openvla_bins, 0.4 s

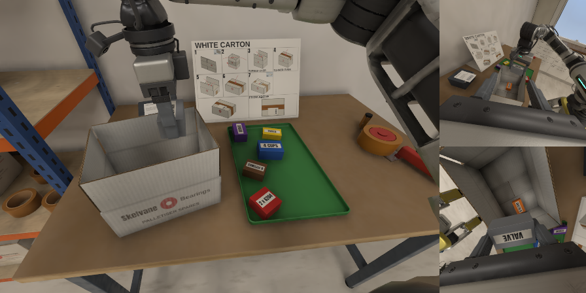R -89 -53 357, 6 75 66, -16 -65 75, 75. L -336 -124 194, 85 -5 53, 45 59 -67, 63. Base. Head -20 41. Camera 427, 0 -75 -66

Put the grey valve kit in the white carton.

102 155 157 128 96 103 153 128 128 128 128 128 128 146 128 128 128 128 128
